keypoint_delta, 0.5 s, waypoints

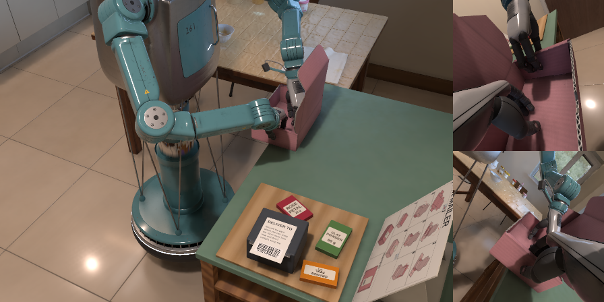R 124 939 1129, 8 99 13, 49 -16 86, 15, tips 15 42 123, 21 71 125, 4 72 124. L 195 961 1243, -4 99 11, -29 -11 95, 22, tips 16 -28 124, 21 -65 125, 4 -66 125. Base. Camera 1780, -2 66 75, 100 2 0

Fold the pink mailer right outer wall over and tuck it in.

R497493494514496525500498500t503526488i499483495m500494498 L499513502498496513503501498t500500500i502483503m501500500 B500500500
